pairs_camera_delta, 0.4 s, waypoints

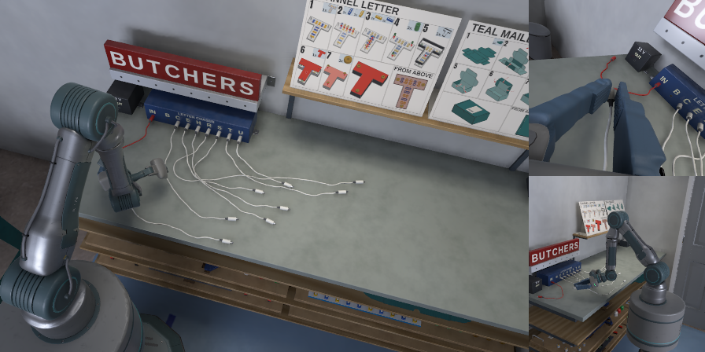R -497 -67 1435, -38 -52 77, 90 -42 16, 10. Base. Camera 1255, 7 -57 -82

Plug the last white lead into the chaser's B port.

position x=+73 y=-53 z=+61 rotation rx=-2.1 ry=+16.1 rz=+22.2 grip=-10 | base forward=+0 left=+0 turn_left=+0.0
